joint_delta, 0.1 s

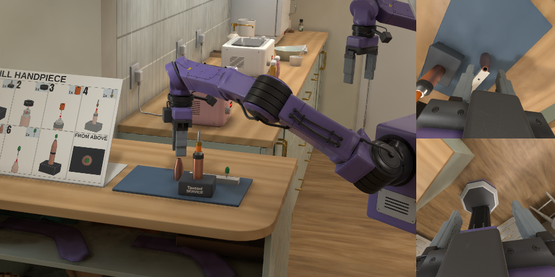R joints 155 36 63 96 96 127 -172, 397 -149 266, 0 0 -100, 0 -100 0, 94. L joints 134 39 37 66 -19 -104 101, 592 378 96, 0 0 -100, 85 -53 0, 42. Torso joints 606. Base. Camera -739 1568 676, 68 -67 -29, -69 -72 4

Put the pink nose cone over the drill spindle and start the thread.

L477517490538455569483500 B500500500
